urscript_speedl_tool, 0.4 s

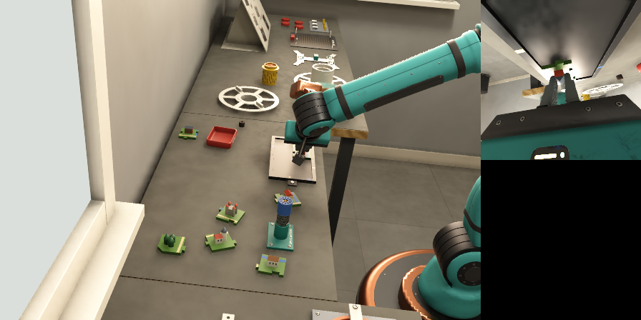R 216 655 1189, 6 75 66, -100 0 9, 15. Camera 685, 4 51 86, 100 -7 0

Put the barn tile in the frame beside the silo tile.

speedl(in_tool([0.001, 0.002, 0.001, 0.00, 0.00, 0.00]), a=5)
rq_move(186)
